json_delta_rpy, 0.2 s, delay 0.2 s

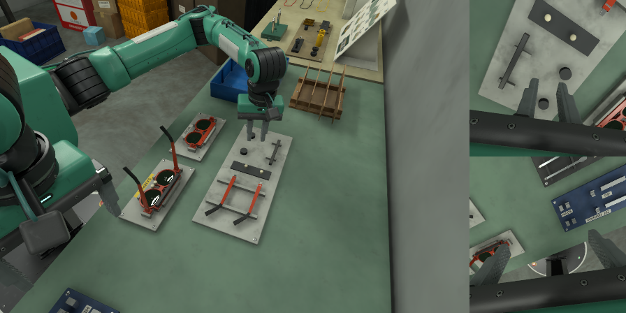R 523 -29 1019, 0 0 -100, 0 -100 0, 110. L 510 454 849, 0 0 -100, -81 -59 0, 26. Base. Camera 768 -49 1343, -38 58 -72, 81 58 5

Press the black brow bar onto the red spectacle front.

{"left": {"position": {"x": 20.6, "y": 8.7, "z": -0.5}, "rotation": {"roll": 0.3, "pitch": -0.2, "yaw": -7.1}}}
